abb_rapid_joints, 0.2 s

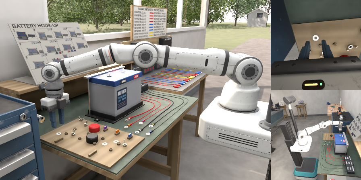R joints -33 77 30 0 74 33, 700 415 61, -1 0 -100, 0 -100 0, 31. Torso joints 467. Base. Camera -48 1008 487, 50 -82 -30, -85 -52 1
MoveAbsJ [-32.9,76.6,29.9,0.2,73.7,32.9], vmax, fine, tool0;
g_MoveTo 31.0;
Set_torso [467.2];
Set_base [0.0,0.0,0.0];

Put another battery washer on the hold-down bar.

MoveAbsJ [-32.9,77.4,29.8,0.3,72.9,32.9], vmax, fine, tool0;
Set_base [0.1,0.0,0.0];
